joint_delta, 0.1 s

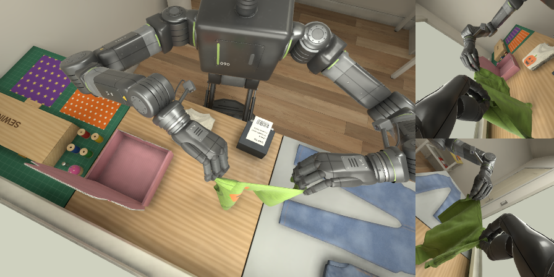R joints 102 40 -70 109 85 -49 -7, 511 -8 324, 45 26 -85, 18 91 37, 0, tips 14 47 122, 21 58 127, 4 55 125, -13 48 122, -27 50 109. L joints 78 58 -39 97 120 -76 -55, 491 210 302, 30 -35 -89, 4 93 -36, 0, tips 17 -50 120, 22 -60 126, 4 -54 124, -12 -50 120, -28 -53 110. Torso joints 207. Base. Camera 613 -1 779, -36 -8 -93, -19 98 -1

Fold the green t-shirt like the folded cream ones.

R509522519531528484520500t505526485i499476490m501489495r500500500l500500500 L501515515533521507537500t503477487i498522491m501508496r500501499l500500500 B500500500
